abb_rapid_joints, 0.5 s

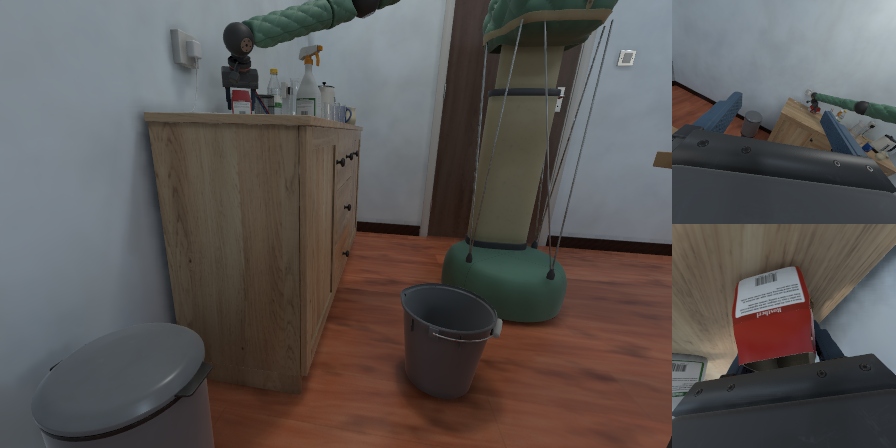R joints 27 63 -35 32 51 -80 -61, 443 -1102 843, -47 -25 -85, 47 -88 0, 65. L joints 47 47 -42 110 -61 38 -38, 777 91 1356, 23 -97 -7, -95 -24 18, 110. Torso joints 904. Camera 1500 -587 767, -94 -15 -29, -17 99 3
T_ROB_R: MoveAbsJ [26.7,62.6,-34.8,31.9,50.5,-79.9,-61.1], vmax, fine, tool0;
T_ROB_R: g_MoveTo 65.1;
T_ROB_L: MoveAbsJ [46.8,46.6,-41.6,110.4,-61.1,38.3,-37.6], vmax, fine, tool0;
T_ROB_L: g_MoveTo 110.0;
Set_torso [904.2];

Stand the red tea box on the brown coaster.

T_ROB_R: MoveAbsJ [26.9,62.6,-34.8,31.7,50.5,-79.9,-61.3], vmax, fine, tool0;
T_ROB_R: g_MoveTo 89.1;
T_ROB_L: MoveAbsJ [46.7,46.6,-41.6,110.4,-61.0,38.4,-37.7], vmax, fine, tool0;
